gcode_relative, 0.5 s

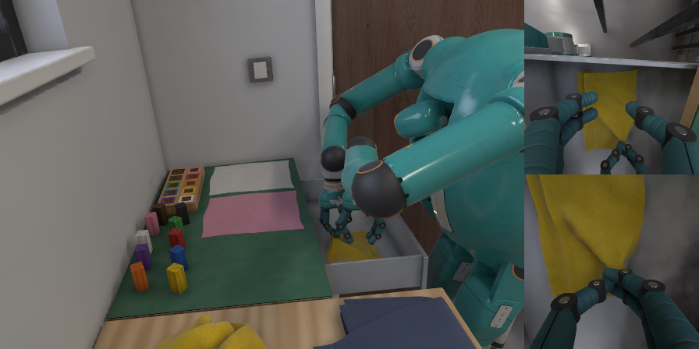R 319 -154 729, 0 -1 -100, 99 12 0, 0, tips 0 -4 145, 12 -2 144, -12 3 147. L 286 4 804, 1 0 -100, 100 0 1, 34, tips 0 26 145, 12 -25 147, -12 -25 147. Base. Camera 522 912 1415, 0 -91 -41, -99 5 -10

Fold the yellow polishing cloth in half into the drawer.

T1 G91 G1 X-25.8 Y-6.4 Z12.9 A0.3 B2.7 C-2.7 S0.0
T2 G91 G1 X0.0 Y0.0 Z0.0 A0.0 B0.0 C0.0 S35.0
